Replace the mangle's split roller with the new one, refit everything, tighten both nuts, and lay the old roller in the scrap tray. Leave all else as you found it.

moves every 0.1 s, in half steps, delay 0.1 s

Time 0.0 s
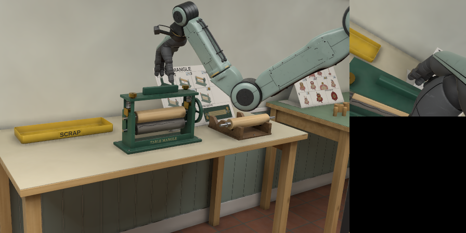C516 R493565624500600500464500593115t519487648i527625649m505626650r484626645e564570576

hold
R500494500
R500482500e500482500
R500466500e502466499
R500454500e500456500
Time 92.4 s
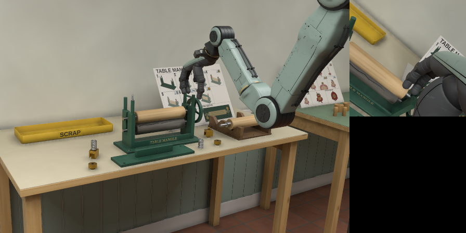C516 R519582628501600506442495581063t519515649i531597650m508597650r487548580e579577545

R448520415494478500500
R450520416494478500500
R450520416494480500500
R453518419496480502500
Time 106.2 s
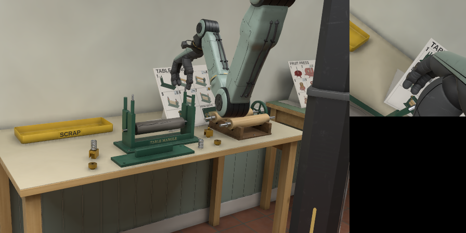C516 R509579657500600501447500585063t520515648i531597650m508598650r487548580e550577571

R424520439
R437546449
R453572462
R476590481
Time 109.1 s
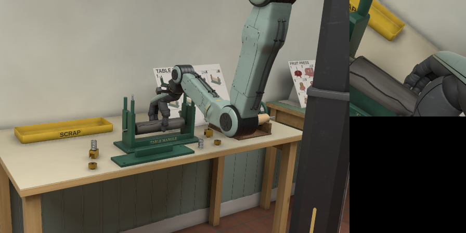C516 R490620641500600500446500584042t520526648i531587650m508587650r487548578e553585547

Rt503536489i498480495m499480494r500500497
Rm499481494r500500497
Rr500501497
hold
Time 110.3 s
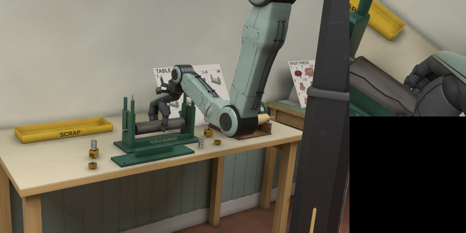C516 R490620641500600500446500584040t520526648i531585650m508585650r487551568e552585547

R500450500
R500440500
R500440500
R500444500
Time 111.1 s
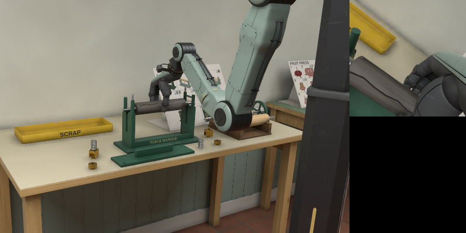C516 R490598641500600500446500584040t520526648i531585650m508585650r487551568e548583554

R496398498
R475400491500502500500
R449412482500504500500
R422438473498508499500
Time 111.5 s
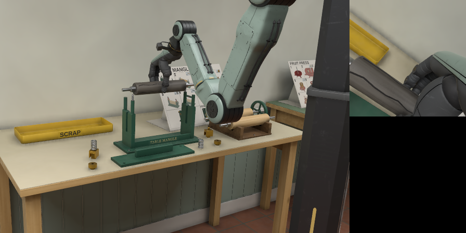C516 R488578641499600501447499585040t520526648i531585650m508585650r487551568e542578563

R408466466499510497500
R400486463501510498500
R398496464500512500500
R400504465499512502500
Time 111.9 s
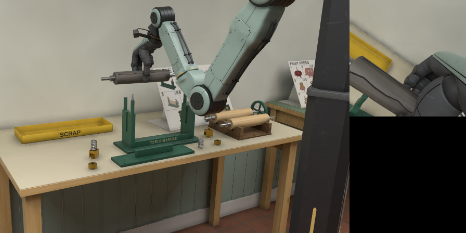C516 R468570634501600500453500588040t520526648i531585650m508585650r487551568e528573565

R400506463501510503500
R400508463501510503500
R400506463502512501500t502537488
R400508463500512500500
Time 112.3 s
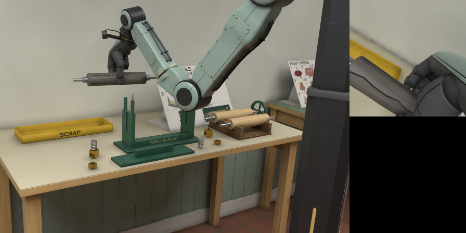C516 R446572626500600500462500592040t520526649i531585650m508585650r487551568e516569562

R400510465499510502500
R401516466501510503500
R406526465501510503500
R415544469501510503500
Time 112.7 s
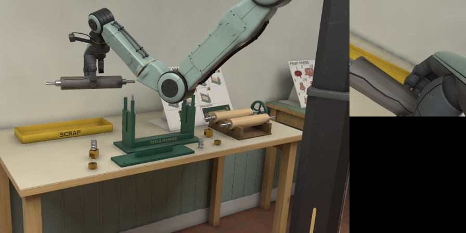C516 R423575618501600500470501595040t519526648i531585650m508585650r487551568e502561558

R424560473501510503500
R443578480
R464592487501504503500
R485600495
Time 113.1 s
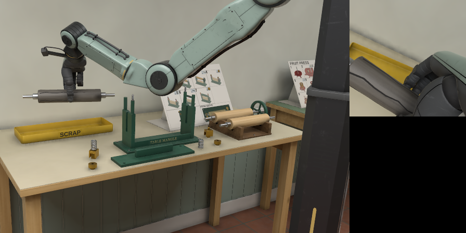C516 R406589612501600500476500597040t519526648i531585650m508585650r487551568e494555554

R496602500
R502604501
R504600502
R504586502
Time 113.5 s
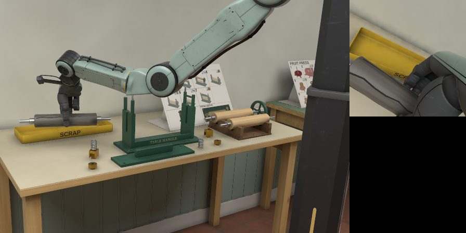C516 R403613611501600500478500597040t519526648i531585650m508585650r487551568e495556553

R503564503
R503532503
hold
hold
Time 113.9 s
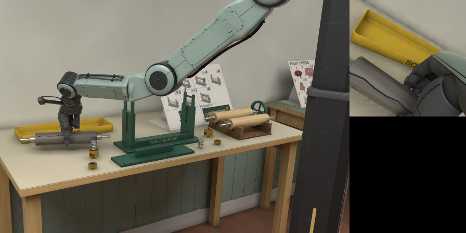C516 R403628611500600500477500597040t519526648i531585650m508585650r487551568e494556553

hold
hold
hold
R500514500500502500500
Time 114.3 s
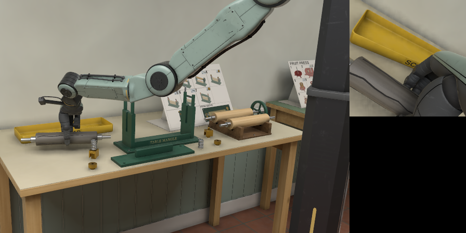C516 R404628611500600500478500597040t519526648i531585650m508585650r487551568e495556553

R499530502498504499500t503528492i499486496m500486495
R499526502t501510498i500495499m500495499
R499510502t500499500i500501500m499500500
Rm500501500
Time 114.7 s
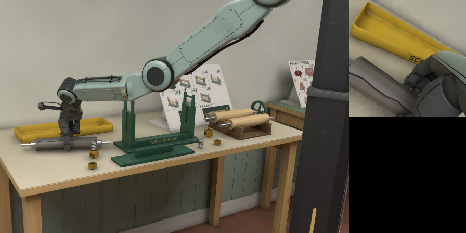C516 R403633612500600499479501598041t519525648i531585650m508586650r487551568e492553554

Ri500501500m500501500
Rt500501500i500501500m500501500
Rt500498500i500503500m500503500
Rt500494500i500507500m500507500r500499503
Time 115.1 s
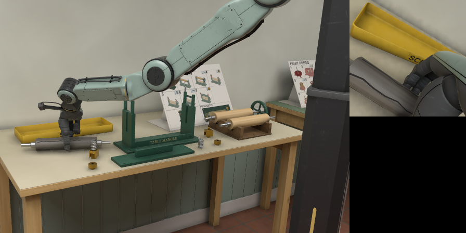C516 R403633612500600499479501598045t519523649i531587650m508588650r487551568e492553554

Rt500491500i500510500m500510500r500498507
Rt500491500i500510500m500509500r500497508
Rt500495500i500505500r500498508
hold
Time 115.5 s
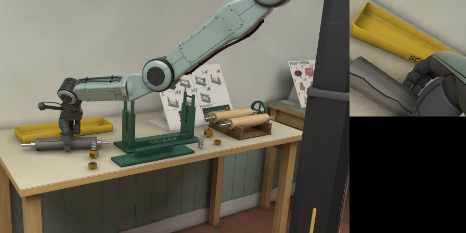C516 R403633612500600499479501598065t519514649i531598650m508598650r487549575e492553554

Rr500500503
R501500498r500500502
R501502498
hold
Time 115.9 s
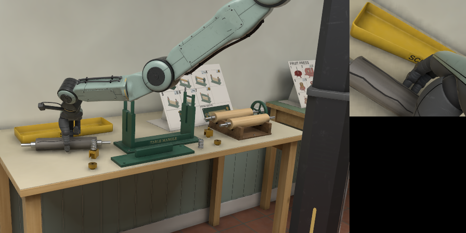C516 R403633611500600499479501598067t519513649i531599650m508599650r487548579e492553554

hold
hold
R500470500t501502500i500499500m500498499
R500440500t501507500i500497500m500496499r500500498
R500416500t500502500i500499500m500499500r500501500
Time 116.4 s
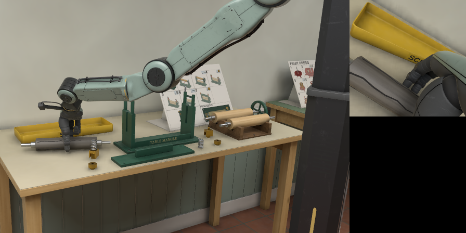C516 R403631611500600499479501598066t519513649i531598650m508599650r487548580e493554554

R500400500
R500392500r500500501
R503392503
R517396512t500499500
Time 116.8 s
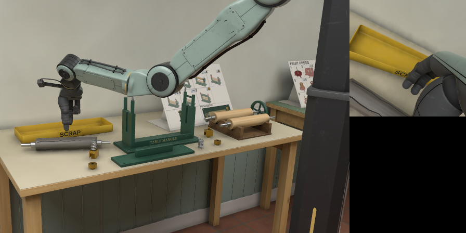C516 R403610611499600500479500598062t519516649i531597650m508597650r487549580e495557553

R532402521500498500500
R552416531501496498500
R570434544499496497500
R583458549498496499500
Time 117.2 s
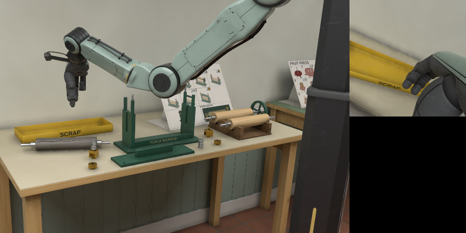C516 R410589616499600500478499597063t519515649i531597650m508598650r487548580e498558555

R590474554498494499500
R593488556499494497500
R595494557501496498500
R594498554501496498500
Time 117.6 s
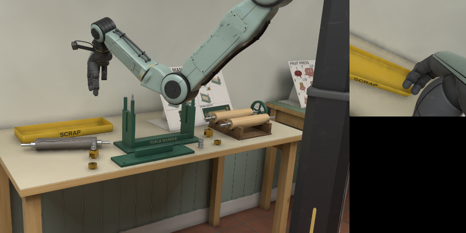C516 R430582627499600500474500596063t519515649i531597650m508598650r487548580e508564561

R592498553501494498500
R592498553501494498500
R594498554498496499500
R595498552498496499500
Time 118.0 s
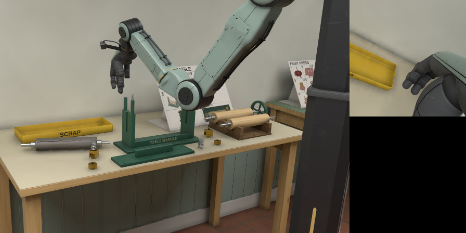C516 R451581639500600500469500595063t519515649i531597650m508598650r487548580e520570565

R596498551501494498500
R597498549501494498500
R597498547500496500500
R597498542500496500500
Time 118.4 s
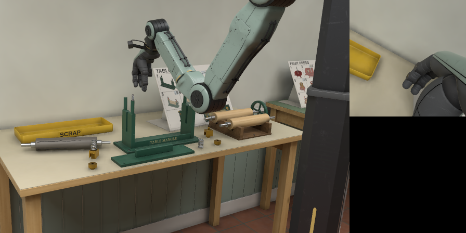C516 R472581650500600500465500594063t519515649i531597650m508598650r487548580e531573569

R598498541500494500500
R600498541500494500500
R601498540499496497500
R600498537499496497500
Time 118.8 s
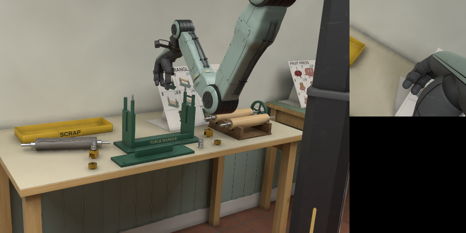C516 R494580660499600500461500592063t519515649i531597650m508598650r487548580e542574572

R600498535500494500500
R603498534500494500500
R604498532501496498500
R603498530501496498500
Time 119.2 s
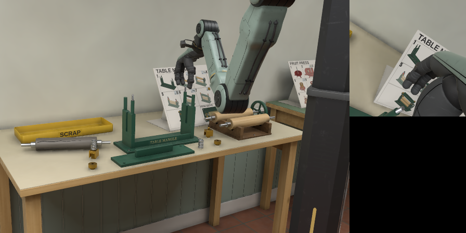C516 R517580668500600499457500590063t519515649i531597650m508598650r487548580e552574576

R602498527500494500500
R603496525500496500500
R604498526500496500500
R604498526500494500500
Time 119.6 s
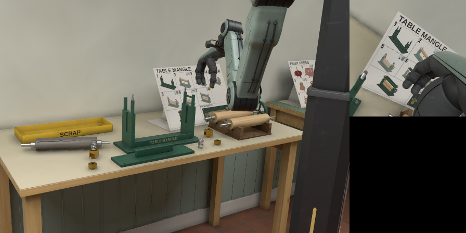C516 R540579674500600500454500589063t519515649i531597650m508598650r487548580e562573581

R605498524501494498500
R605502524501496498500
R603504525500496500500
R601516524500496500500
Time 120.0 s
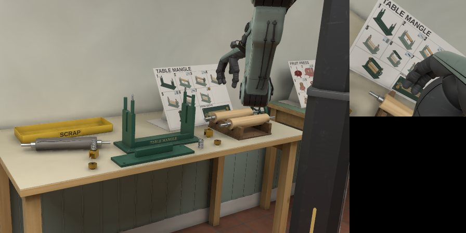C516 R564580680500600500450500586063t519515649i531597650m508598650r487548580e573569585

R597530523501496498500
R580554517501496498500
R558576512
R530594507501498498500
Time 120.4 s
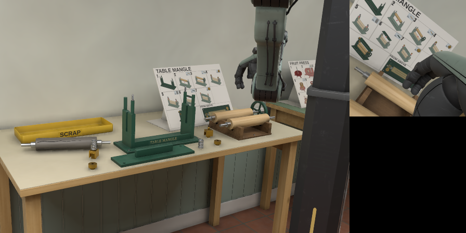C516 R585587685500600500446500584063t519515649i531597650m508598650r487548580e583566588

R508602501
R498590499
R498568499
R499538497
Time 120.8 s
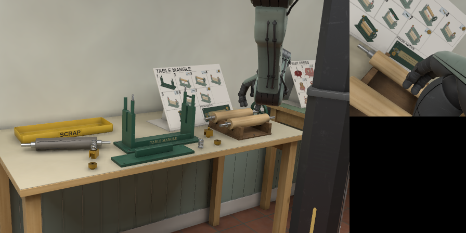C516 R589607686500600499446501584063t519515649i531597650m508598650r487548580e583568584

hold
hold
hold
hold
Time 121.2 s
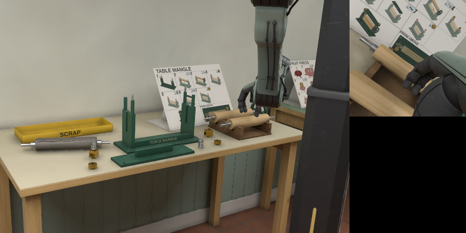C516 R590612686500600500446500584063t519515649i531597650m508598650r487548580e583569583

R497500501
hold
R497500501
hold
